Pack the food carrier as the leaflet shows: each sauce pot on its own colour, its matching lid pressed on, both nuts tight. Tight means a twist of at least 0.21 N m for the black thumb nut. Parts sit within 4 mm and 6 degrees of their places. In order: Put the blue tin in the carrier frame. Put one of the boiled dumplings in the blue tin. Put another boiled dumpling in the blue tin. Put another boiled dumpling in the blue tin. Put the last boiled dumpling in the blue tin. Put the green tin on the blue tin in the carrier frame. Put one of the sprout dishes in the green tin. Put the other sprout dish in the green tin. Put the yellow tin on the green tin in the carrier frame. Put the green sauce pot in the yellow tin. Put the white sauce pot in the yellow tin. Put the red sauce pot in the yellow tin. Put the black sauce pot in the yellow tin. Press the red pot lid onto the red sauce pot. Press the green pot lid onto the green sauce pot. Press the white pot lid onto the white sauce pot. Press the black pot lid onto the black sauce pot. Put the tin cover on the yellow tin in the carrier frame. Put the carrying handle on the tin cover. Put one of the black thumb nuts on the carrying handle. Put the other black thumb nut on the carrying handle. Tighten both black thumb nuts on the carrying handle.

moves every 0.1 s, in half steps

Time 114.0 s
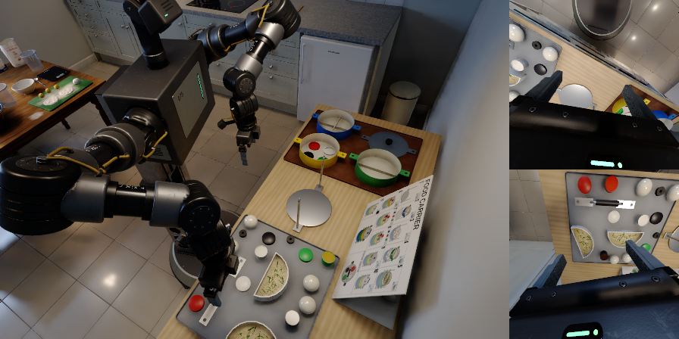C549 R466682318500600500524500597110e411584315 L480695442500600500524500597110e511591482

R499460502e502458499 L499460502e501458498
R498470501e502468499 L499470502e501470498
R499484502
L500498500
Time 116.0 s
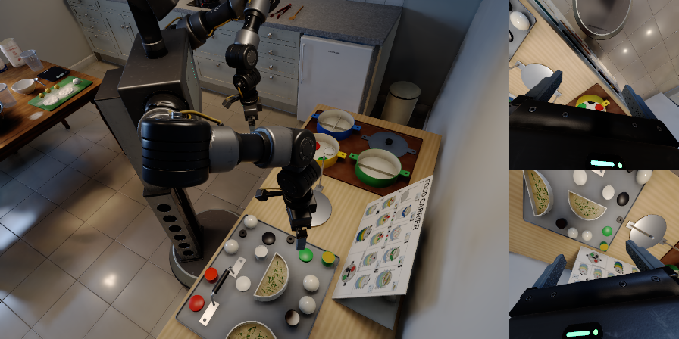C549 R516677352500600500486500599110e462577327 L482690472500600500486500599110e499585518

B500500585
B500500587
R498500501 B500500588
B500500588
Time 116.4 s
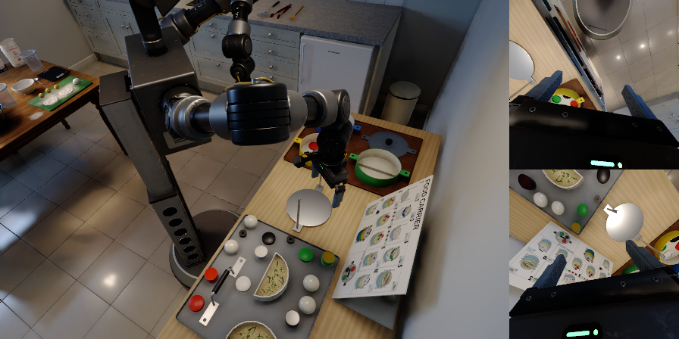C549 R540677383500600500463500593110e494577346 L477690491500600500462500593110e483585540

B500500586
B500500582
B500500578
B500500573
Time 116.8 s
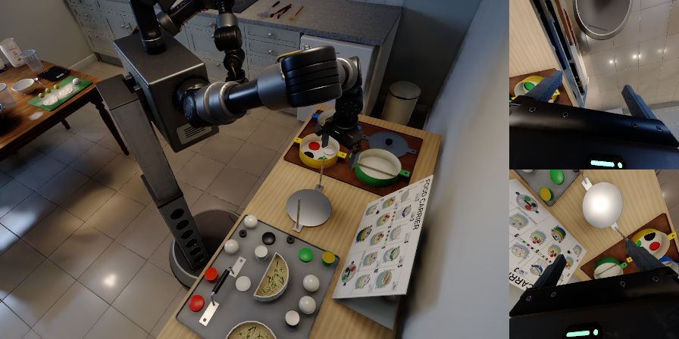C549 R555677417500600500442500582110e519577370 L469690508500600500442500582110e462585556

B500500568
B500500561
B500500553
R499500498 B500500545
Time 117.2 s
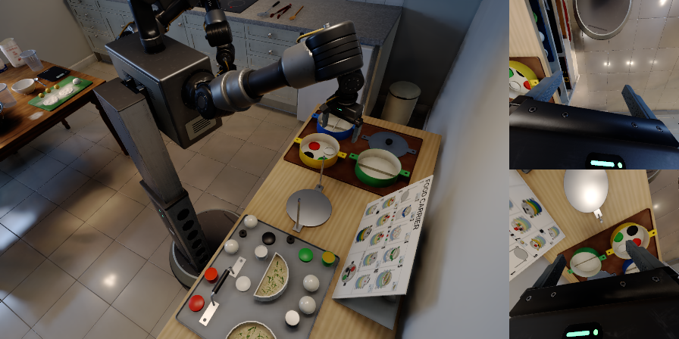C549 R560677443500600500429500571110e534577392 L461690518500600500429500571110e445585565

B500500537
R499500496 B500500528
B500500519
L501498498 B500500509
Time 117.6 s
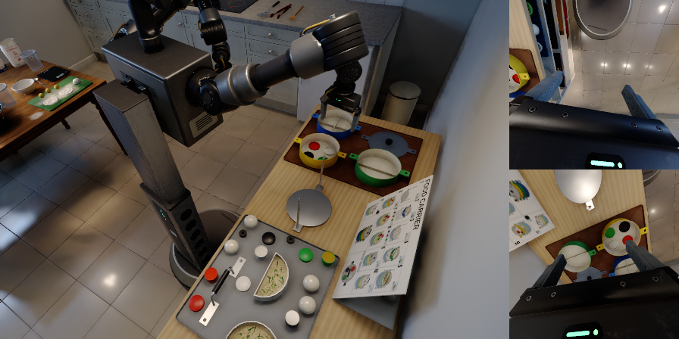C549 R561677454500600500424500565110e539577403 L456690522500600500424500565110e436585568

R501500496
hold
L501500498
hold
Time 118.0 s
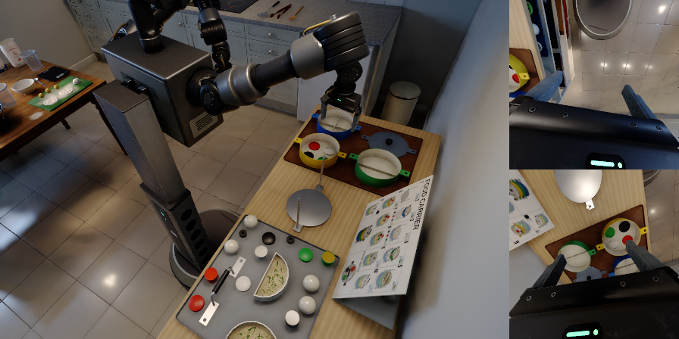C549 R561677454500600500424500565110e539577404 L457690522500600500424500565110e436585569

hold
hold
B503500500
B513500501
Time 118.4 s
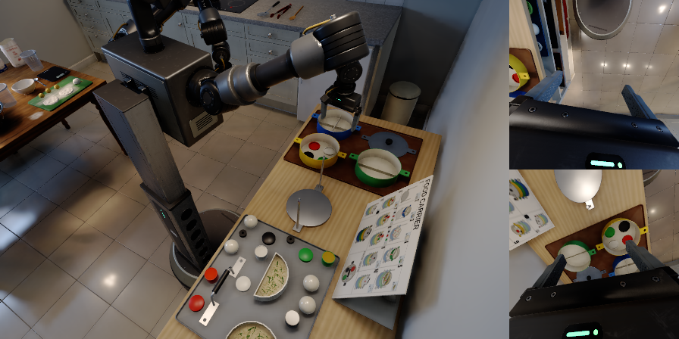C549 R562677454500600500424500565110e540577404 L457690522500600500424500565110e436585569

B529500502
B544500502
B553500503
B556500503
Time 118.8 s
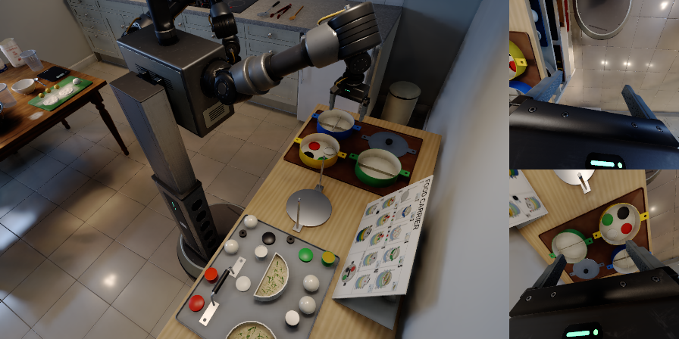C549 R574677469500600500424500565110e550577416 L468690537500600500424500565110e445585580

B551500503
B540500502
B523500502
B508500499
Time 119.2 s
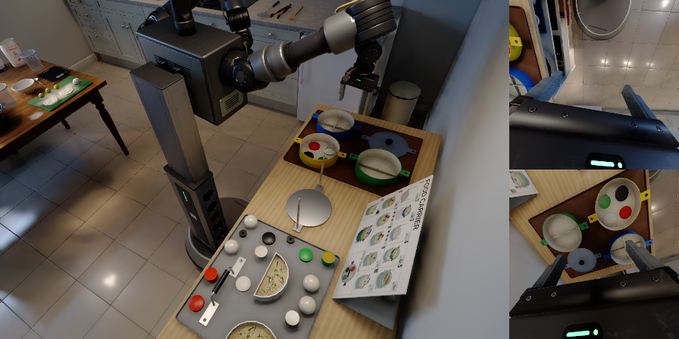C549 R584677482500600500424500564110e561577430 L478690549500600499423500564110e455585594

B500500493
B499500484
B499500475
R506504502 B500500467
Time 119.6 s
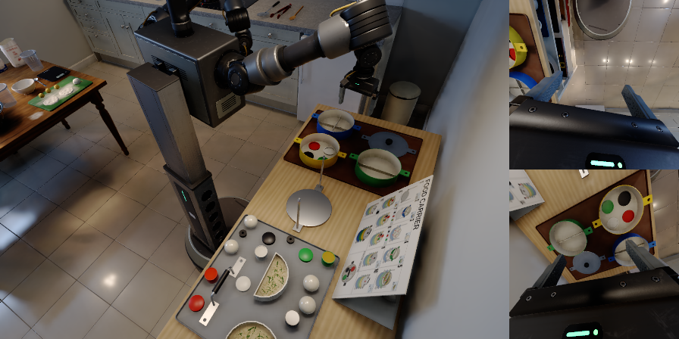C549 R582676472500600500427500568110e559577425 L479690545500600500427500568110e459585592

L506502502 B500500460
R501500496 B500500452
B500500445
B500500439
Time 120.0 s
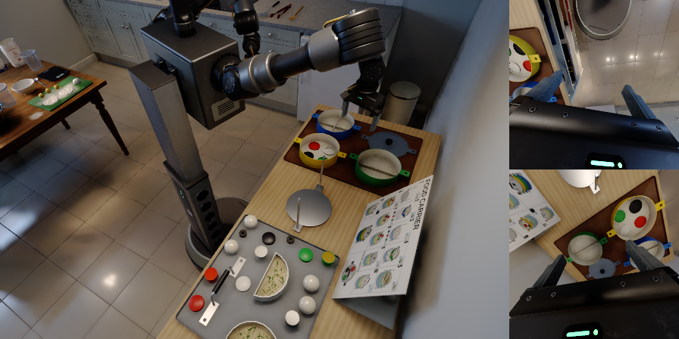C549 R578677451500600500437500578110e549577408 L487690536500600500437500578110e473585587

R497498497 L499498498 B500500433
B500500427
B500500423
B500500418
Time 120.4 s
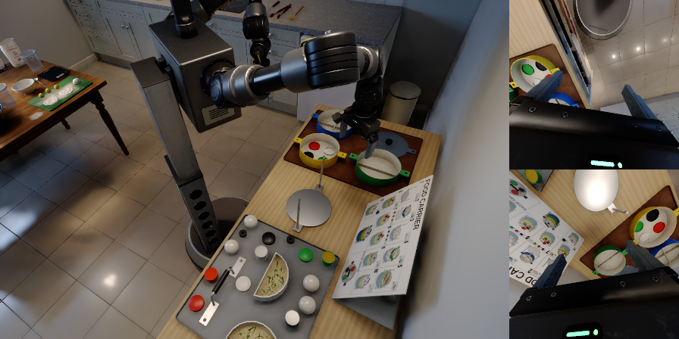C549 R569677424500600500452500588110e531577384 L495690524500600500452500588110e491585575

B500500415
R497500497 B500500414
L498500499 B500500412
B500500411
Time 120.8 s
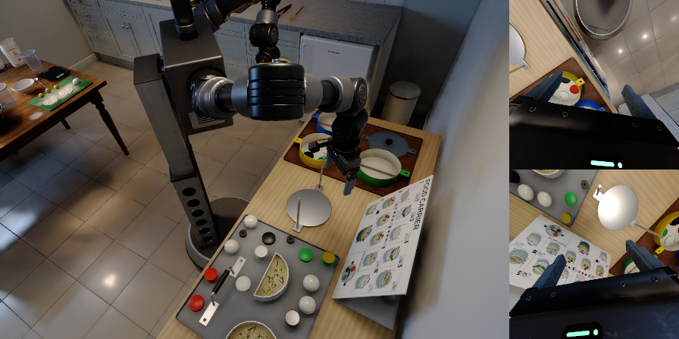C549 R549677390500600500475500597110e502577361 L502690506500600500475500597110e511585556

B500500411
B500500412
B500500414
B500500417
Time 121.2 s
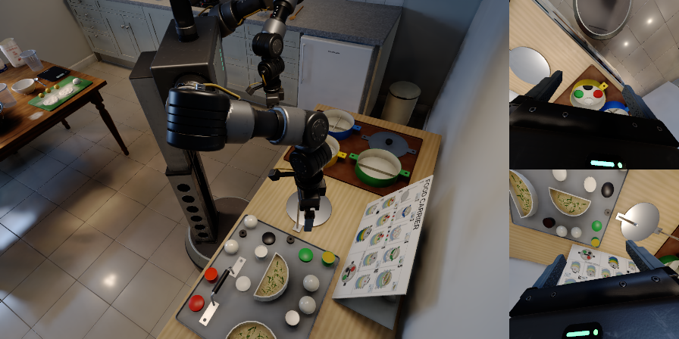C549 R517677359500600500503500600110e468577346 L504690484500600500502500600110e525585532

B500500420
B500500425
B500500429
B500500435
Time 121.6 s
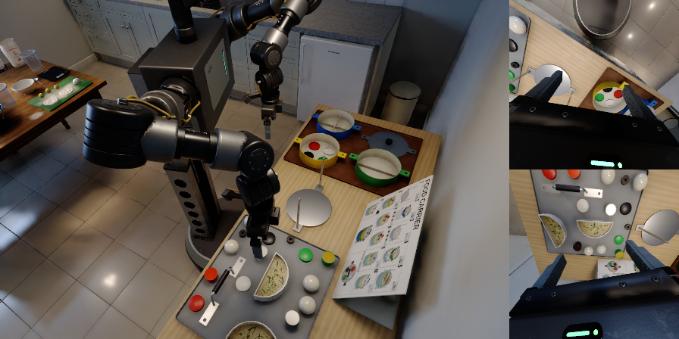C549 R491677344500600500521500598110e436577340 L501690469500600500521500598110e532585509

R501498502 B500500441
L501500502 B500500447
B500500455
R501500502 B500500463
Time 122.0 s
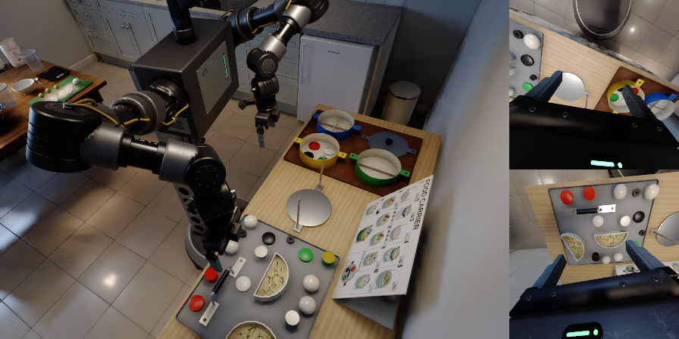C549 R466677335500600500537500593110e413577340 L497690456500600500537500593110e534585493

B500500471
R503500503 L501500502 B500500478
B500500487
R504498501 L501500502
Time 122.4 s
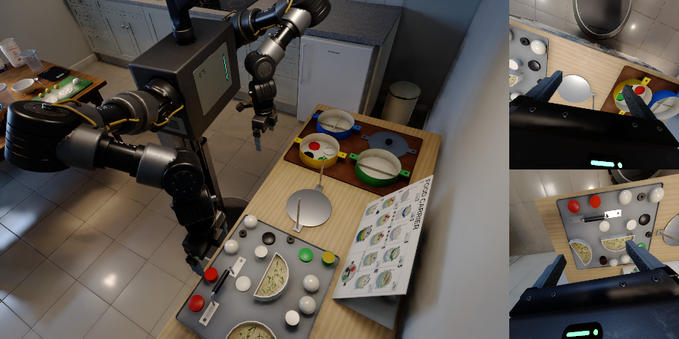C549 R458677333500600500542500591110e404577341 L495690453500600500542500591110e534585485

hold
hold
hold
hold
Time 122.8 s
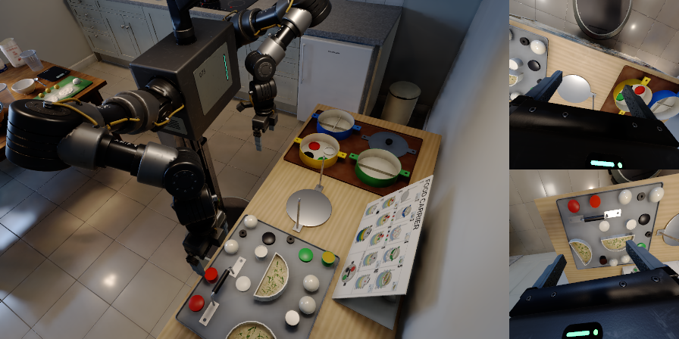C549 R458677333500600500542500591110e404577341 L496690453500600500542500591110e534585485

hold
L505504506500494500460
L513508514500488500460
L523514528500478500460
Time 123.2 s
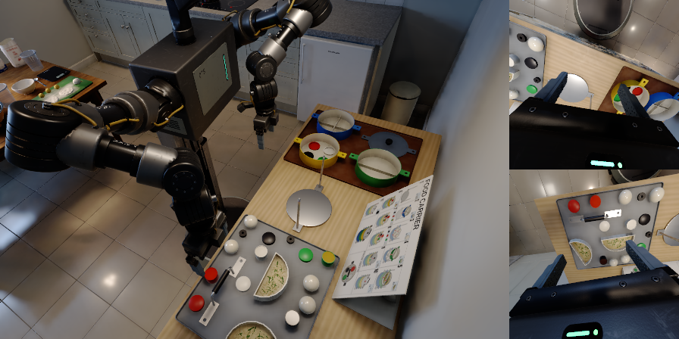C549 R458677333500600500542500591110e404577341 L497691454500600500537500593086e535586486

L533520537500468500460
L539524543500462500460
L541524545500460500460
L541524545500458500500
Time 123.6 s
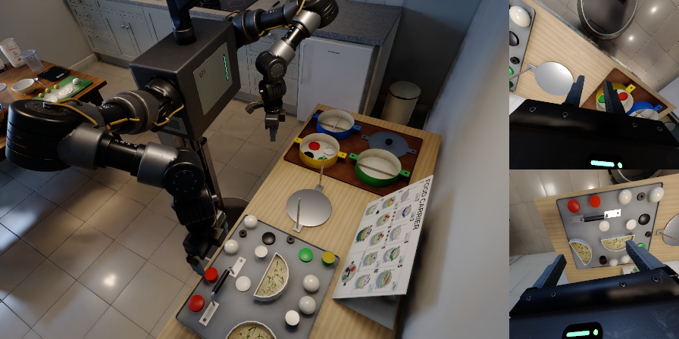C549 R458677333500600500542500591110e404577341 L504696463500600500512500599028e542590493

L541526543500458500500
L539526543500460500500
L539524545500460500500e528514546
L539524545500460500500e524514545
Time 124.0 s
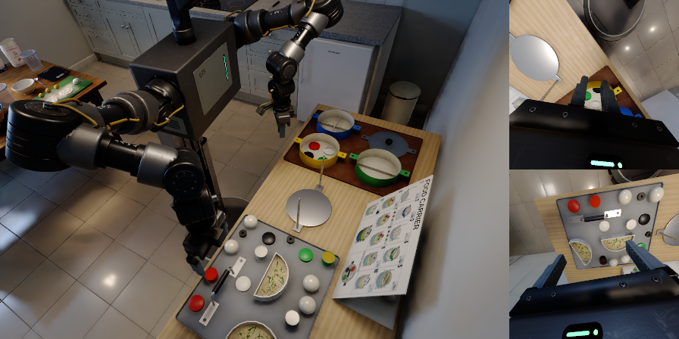C549 R458677333500600500542500591110e404577341 L511700470500600500487500599024e549594502

L541524545501460498500e528520548
L541526545500460500500e526526552
L541526545500458500500e527524556
L541526545500458500500
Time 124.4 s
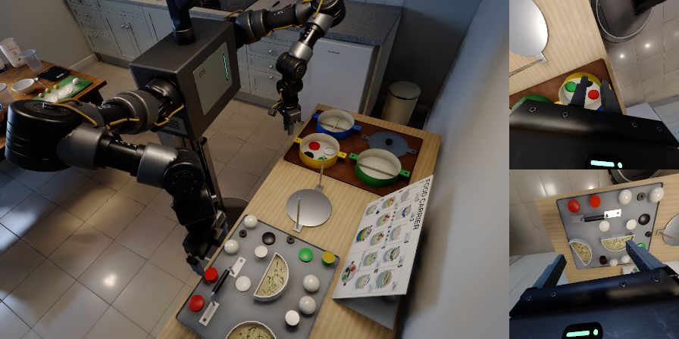C549 R458677333500600500542500591110e404577341 L519705479500600500460500592024e555598513

L539524545500460500500
L539524543500460500500
L539526543501460498500
L541526543501460498500e519538568
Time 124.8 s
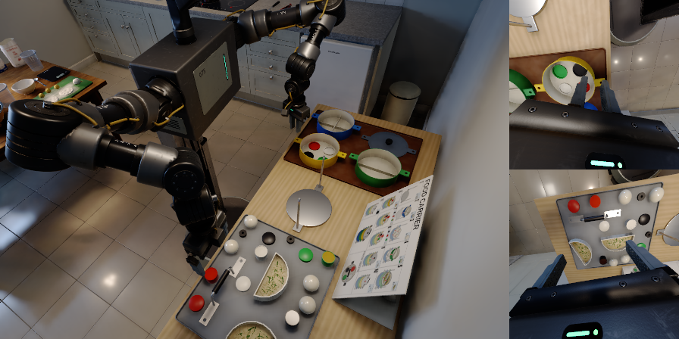C549 R458677333500600500542500591110e404577341 L528711489500600500433500575024e559603525

L539524545500460500500e516542573
L541524545500460500500e513536577
L541526545500460500500e507538569
L539526543500460500500e506544577
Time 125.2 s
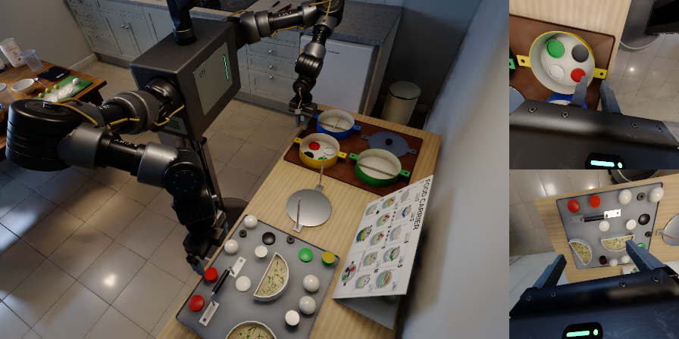C549 R458677333500600500542500591110e404577341 L537716498500600500415500553024e562611540

L539524545500458500500
L539524545501460498500
L541524545501460498500
L539526543500460500500
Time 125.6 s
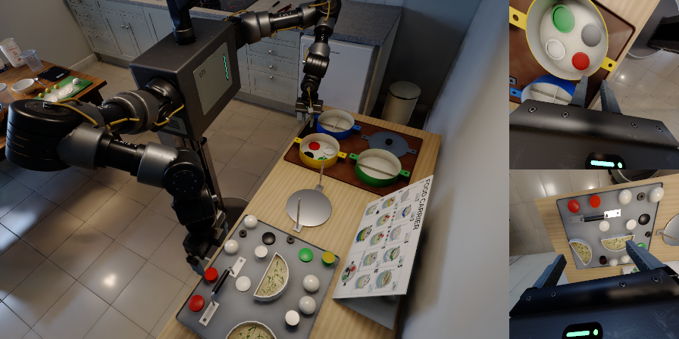C549 R458677333500600500542500591110e404577341 L545721507500600500404500528024e561618553

L539526543500458500500e490538562
L539526543500460500500e489536559
L541526545500460500500e487528559
L541524543500460500500
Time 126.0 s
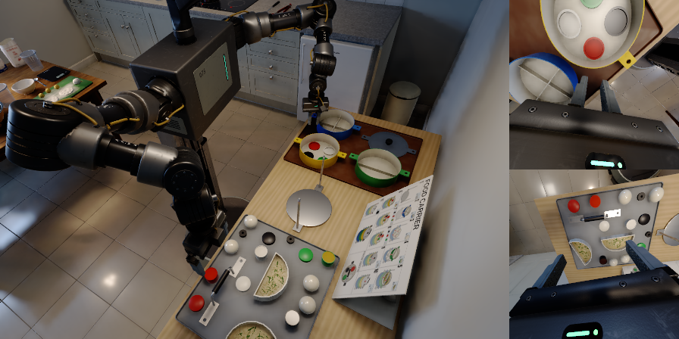C549 R458677333500600500542500591110e404577341 L553726515499600500400499500024e559624565

L539526545500458500500
L539524543501460498500
L538524542501462498500
L533526537501466498500
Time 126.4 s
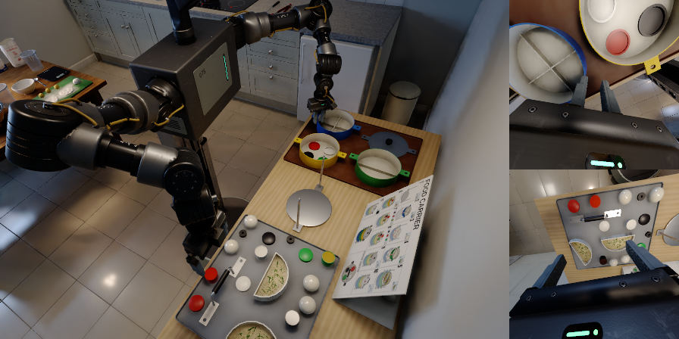C549 R458677333500600500542500591110e404577341 L560731524500600500404500473024e557627573

L527526529500474500500
L516524517500484500500
L507518506
L500510500
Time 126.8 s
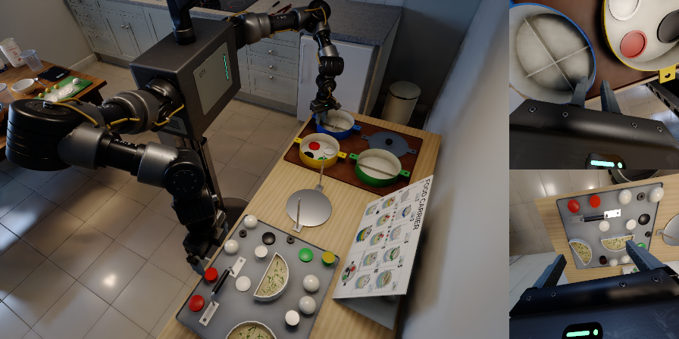C549 R458677333500600500542500591110e404577341 L563736527500600500407500463024e555630576

hold
hold
hold
L500508500
L502518501
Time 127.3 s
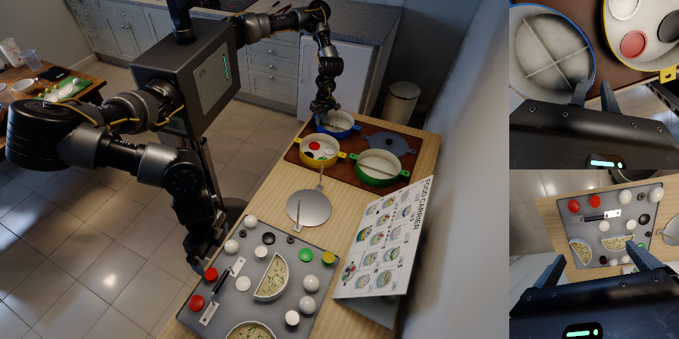C549 R458677333500600500542500591110e404577341 L563736527500600500407500463024e556631575

L501534502
L501544502
L499546502500502500500
L500538500
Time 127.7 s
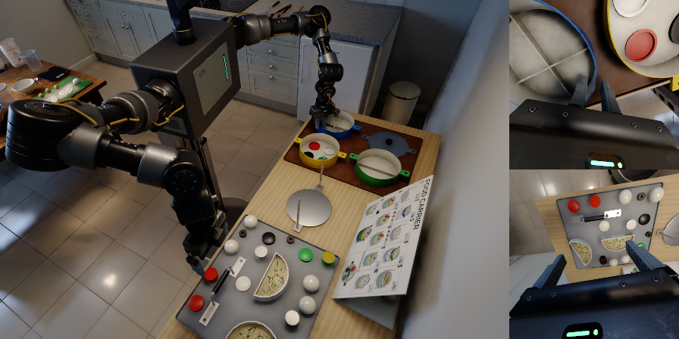C549 R458677333500600500542500591110e404577341 L563744527500600500407500464024e556636574

L500524500
L500514500
L500506500
hold
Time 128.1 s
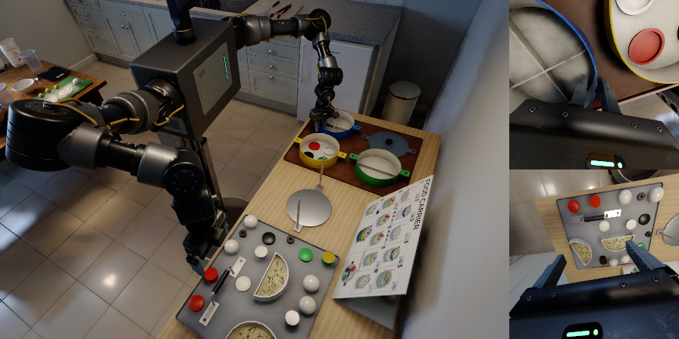C549 R458677333500600500542500591110e404577341 L563748527500600500407500464024e556638573

hold
hold
L500500500500500500476
hold
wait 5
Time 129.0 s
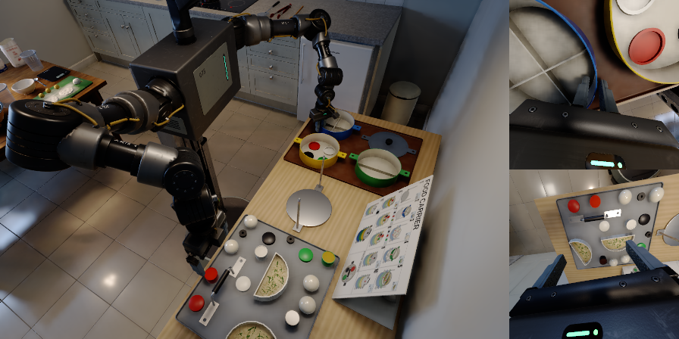C549 R458677333500600500542500591110e404577341 L563748527500600500407500464019e556638573

hold
hold
hold
L498494499
L498482499
